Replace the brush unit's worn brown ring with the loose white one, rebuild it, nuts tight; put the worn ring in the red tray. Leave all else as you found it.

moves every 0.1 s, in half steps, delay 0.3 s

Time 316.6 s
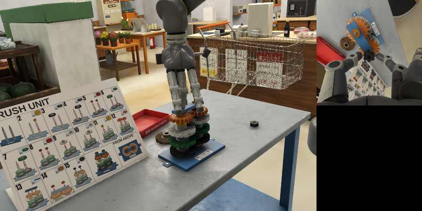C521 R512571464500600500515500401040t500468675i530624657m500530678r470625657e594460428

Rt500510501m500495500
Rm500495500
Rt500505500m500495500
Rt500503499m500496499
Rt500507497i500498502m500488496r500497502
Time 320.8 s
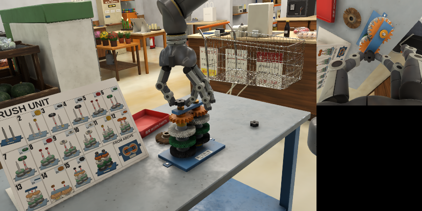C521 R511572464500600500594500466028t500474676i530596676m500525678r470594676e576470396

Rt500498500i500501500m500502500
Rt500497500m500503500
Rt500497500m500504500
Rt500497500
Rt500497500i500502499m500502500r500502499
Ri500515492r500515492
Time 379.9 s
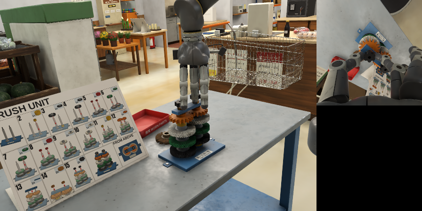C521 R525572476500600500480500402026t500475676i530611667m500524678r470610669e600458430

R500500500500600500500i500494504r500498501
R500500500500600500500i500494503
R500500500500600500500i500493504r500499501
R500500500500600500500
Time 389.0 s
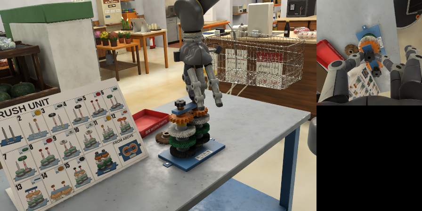C521 R525573475500600500531500405025t500475675i530604672m500523677r470605671e601458432

R500498500502602501500r500497501
R500498500503600500500
R500498500500602500500
R500498503500602500500
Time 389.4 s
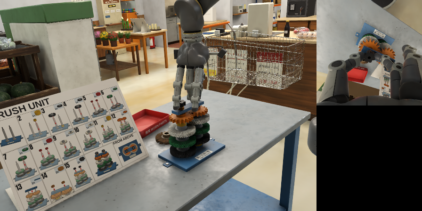C521 R525573475500600499449500414025t500475675i530599675m500523677r470597675e599458429

R502498501500600500500e488502483
R502498501500600500500
R502498501500602500500
R502498501500602500500
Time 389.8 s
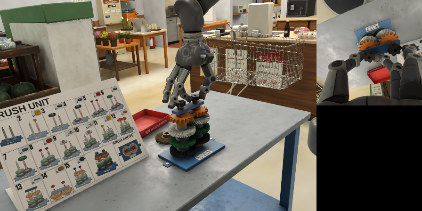C521 R525573475500600500403500474025t500475675i530599675m500523677r470595676e598458427

R502498501500600500500
R502498501500600500500
R502498501500602500500
R502500501500602500500
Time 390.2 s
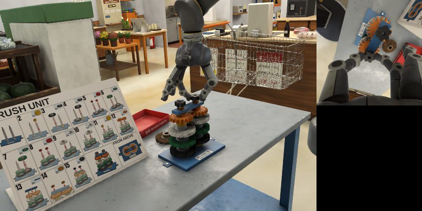C521 R525573475500600500413500550025t500475675i530599675m500523677r470595676e596458423

R502500501500600500500e485506480
R502498501498600499500
R502498501500602500500
R502500501500606500500
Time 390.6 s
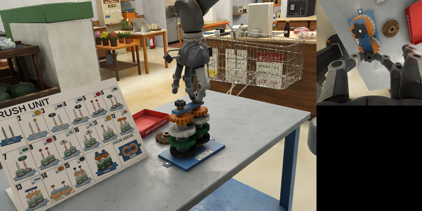C521 R525573475500600500473500596025t500475675i530599675m500523677r470595676e594459421

R503500500500606500500
R502498501500606500500
R503498500500600500500e480508474
R503500500500592500500
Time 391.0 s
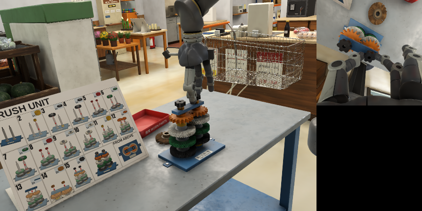C521 R525573475500600500550500586025t500475675i530599675m500523677r470595676e591460416

R500500500500588500500
R500498500500586500500
R500498500500576500500
R500500500500564500500
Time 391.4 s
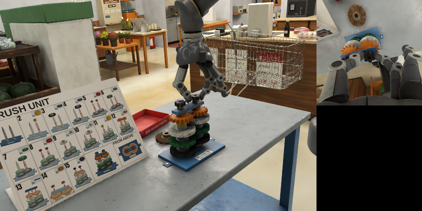C521 R525573476500600500595500530025t500475675i530599675m500523677r470595676e587461411

R500498500500542500500
R500498500500518500500
hold
hold
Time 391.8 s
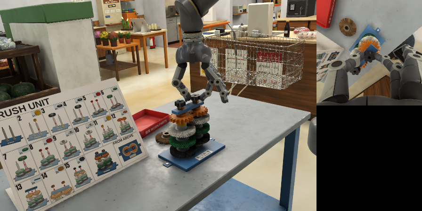C521 R525573476500600500598500478025t500475675i530599675m500523677r470595676e584464407

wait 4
Rt500519493m500471488
Rt500505499m500492498
Rt500499500m500501500
Rt500498500m500502500
Rt500497500m500502500
Rt500495500i500503498m500504500r500504498
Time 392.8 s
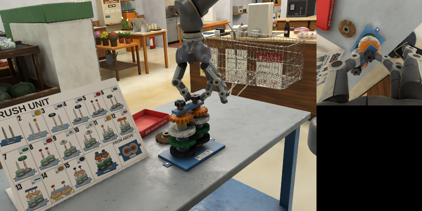C521 R525573476500600500597500476026t500474675i530599675m500524678r470595676e583464406

Rt500491500i500514491m500508500r500515492
Rt500493500i500520487m500507500r500520489
Rt500496500i500519487m500504500r500520488
Ri500513490r500515489
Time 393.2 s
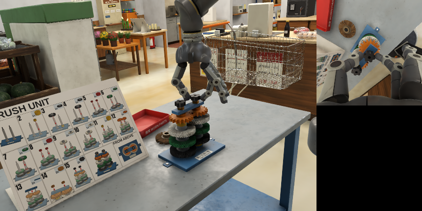C521 R525573476500600500597500474033t500471676i530599675m500527678r470595676e583464406

R500490500i500507494r500510492
R500464500i500504496
R491442508500494500500i500503498r500504497
R466442526504478498500
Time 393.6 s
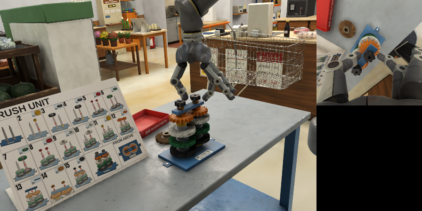C521 R525573476500600500597500474046t500464676i530620661m500533678r470618663e583464406

R442468546507460498500
R431520552508446499500r500501499
R436566553510438500500
R446594544509438502500
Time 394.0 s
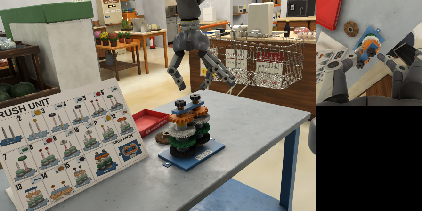C521 R522562478500600502598500481046t500464676i530625657m500533678r470624658e584463407

R455606536506440505500r500502498
R459610534506440505500
R463608532506444505500
R473602524503458505500
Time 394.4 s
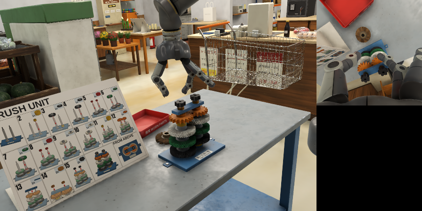C521 R508573489499600507597499525046t500464676i530624657m500533678r470623659e572472415

R483588514502472504500r500503497
R492562506502486504500
R497536503
R502516501
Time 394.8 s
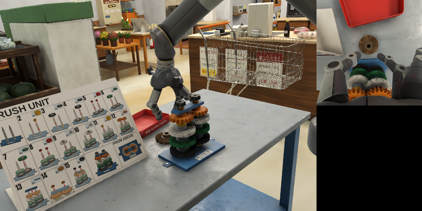C521 R500596495494599509579499561046t500464676i530624657m500533678r470623659e563481425

hold
hold
hold
hold
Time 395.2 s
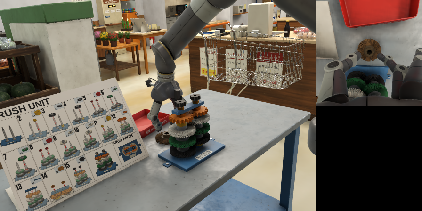C521 R499606496492599509575500566046t500464676i530624657m500533678r470622659e560485428

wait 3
R501522498
R501540498
R502540501
R500528500
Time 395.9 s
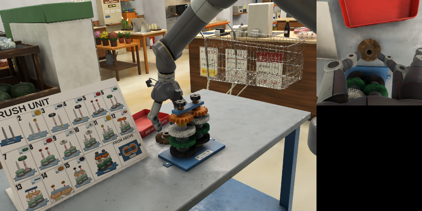C521 R499606496492599509576500565046t500464676i530624657m500533678r470622659e561485428

R501514498
R500506500
R500504500
hold
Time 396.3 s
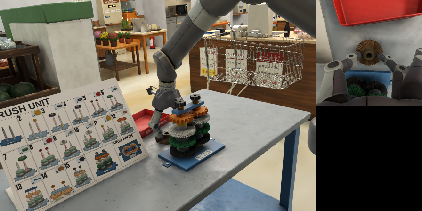C521 R499614496492599509576500565046t500464676i530624657m500533678r470622659e558488429

Rt500504500m500496500r500502498
Rt500512500m500488500
hold
Rt500508500m500493500
Rt500502499i500499501m500497499r500502498
Rt500503498i500495504m500493497r500499501
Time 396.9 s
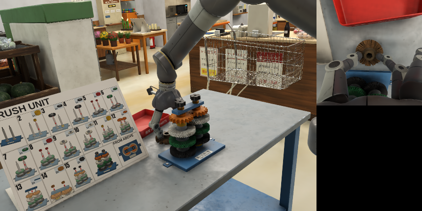C521 R499614496492599509576500565040t500467676i530624657m500530678r470622660e558488429

Rt500505498i500493506m500489496r500495504
Ri500493506m500490497r500492506
Rt500507498i500492506m500490497r500492506
Ri500492506r500492506
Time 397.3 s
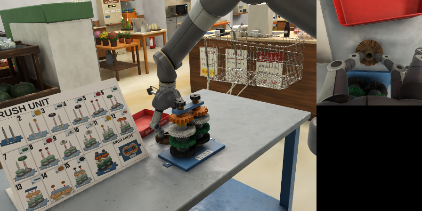C521 R499614496492599509576500565028t500473675i530622660m500524677r470620661e558488429

Ri500492506r500492505
Ri500492505m500490497
R500498500t500506499i500493505r500497502
R500474500i500496502r500495503e503492487
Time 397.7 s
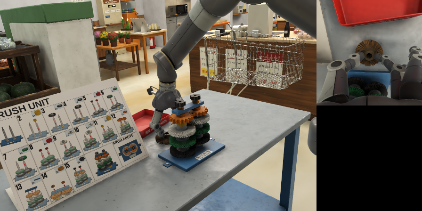C521 R499614496492599509576501565027t500474675i530613667m500524677r470611668e558488429

R498448506i500496502
R483436527501496498500t500507498i500501499m500490497r500498501
R470438556501490498500r500499500
R455456580500488500500r500499500
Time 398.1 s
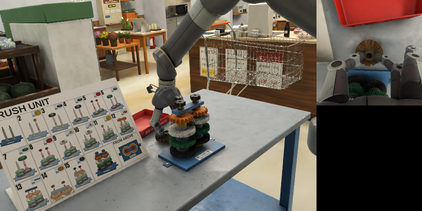C521 R499610496492599509576500565027t500474675i530605672m500524677r470604672e558488428

R449470590499486502500r500497501
R449478590499486502500r500496502
R451480589500486500500r500496502
R457490578502488501500r500496502
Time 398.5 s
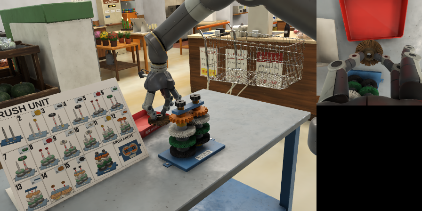C521 R491598509492599509571500571027t500474675i530603674m500524677r470601673e558490434

R461506569500490503500
R474518548500494503500
R488530524
R496524505r500498500
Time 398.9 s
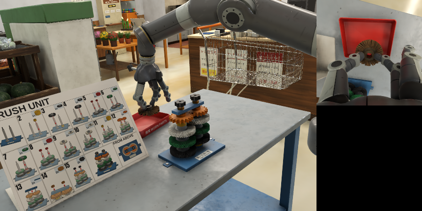C521 R482595526492599508564499577027t500474675i530603673m500524677r470598675e555506451

R498510499502498501500
hold
hold
R501516511
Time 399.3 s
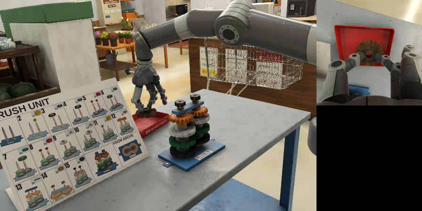C521 R478601532491599507562500579027t500474675i530603673m500524677r470595676e554517459

R502534520
R503546518
R501544506
R501536498
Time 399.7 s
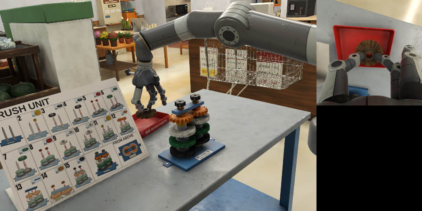C521 R478602533491599508561500579027t500474675i530603673m500524677r470594676e554518459

R500526500
R500514500
hold
hold
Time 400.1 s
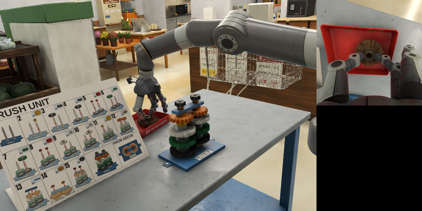C521 R478612535491599508561500579027t500474675i530603673m500524677r470594676e554523461

Rt500503499i500503499m500495499
Rt500499500i500501500m500499500
Rt500498500m500501500
Rt500497500m500503500
Rt500496500m500504500
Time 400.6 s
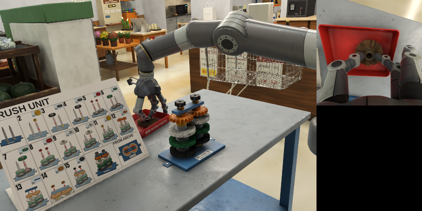C521 R478613535490599508561500579027t500474675i530603673m500524678r470594676e553524461

Rt500491500i500506496m500508500r500509496
Rt500480501i500508495m500519500r500516492
Rt500476500i500515489m500523499r500521488
Rt500477499i500511492m500522499r500519488
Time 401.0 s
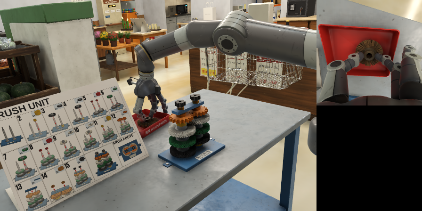C521 R478613535490599508561500579031t500472675i530603674m500526678r470594676e553524461

Rt500488499i500514489r500514489
Rt500499500i500512490m500502500r500509493
Rt500505501m500494501
Ri500508493r500503497
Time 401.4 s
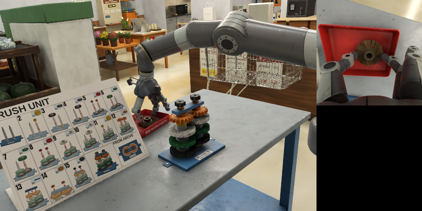C521 R478613535491599508561500579074t500451675i530611668m500548677r470615665e553524461

Ri500505496m500495501
Rt500502500i500505496r500501499
Ri500503497r500503497
Rm500499500r500503497
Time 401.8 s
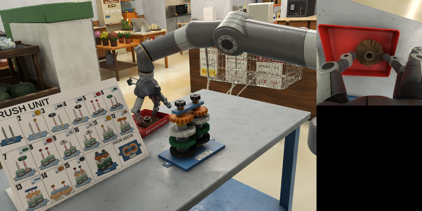C521 R478613535491599508561500579075t500450676i530620662m500548678r470624658e553524461

R500498500i500502498r500504496
R500482500
R500454500i500504496r500505496
R504424498
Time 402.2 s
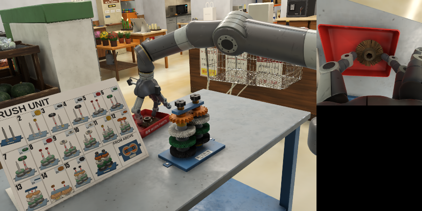C521 R478613535491599508561500579071t500452676i530622659m500546678r470621660e553524461

R508406496r500504496
R516398487r500501499
R527394476
R534402471
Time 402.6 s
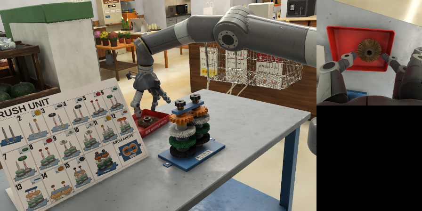C521 R478606535490599508561500579071t500452676i530622659m500546678r470622659e554519460

R530424476
R520456485
R509484495
hold
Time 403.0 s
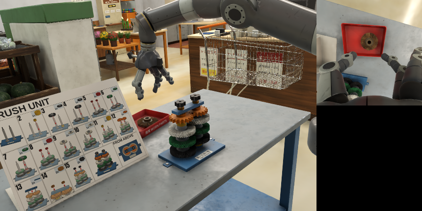C521 R484581531490599508561500579071t500452676i530622659m500546678r470625657e558502454

hold
hold
R500498500
hold
